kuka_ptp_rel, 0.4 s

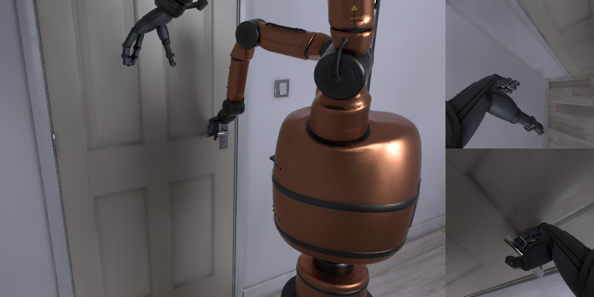R joints 10 66 -30 95 24 -36 3, 531 -450 1019, 19 -19 -96, 68 -68 27, 29, tips 12 18 105, 18 59 106, 4 59 106, -10 61 103. L joints -12 -2 -23 116 -23 27 0, 441 295 1391, 0 0 -100, -100 0 0, 81, tips 13 10 103, 18 -89 104, 3 -89 105, -11 -90 102. Torso joints 391. Camera 61 1062 1452, 26 -92 -30, -96 -27 1

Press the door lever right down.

R: PTP_REL {A1 3.08, A2 9.93, A3 -0.73, A4 -11.57, A5 2.91, A6 2.42, A7 -1.91}
R: GRIP(13.0)
R: SET_thumb({thumb_x 1.0, thumb_y 9.1, thumb_z -2.9})
R: SET_index({index_x 0.0, index_y -6.7, index_z -1.9})
R: SET_middle({middle_x 0.0, middle_y -2.8, middle_z -1.9})
R: SET_ring({ring_x 0.0, ring_y 0.2, ring_z 0.1})
L: PTP_REL {A1 0.02, A2 0.07, A3 -0.05, A4 -0.06, A5 0.12, A6 -0.02, A7 -0.13}
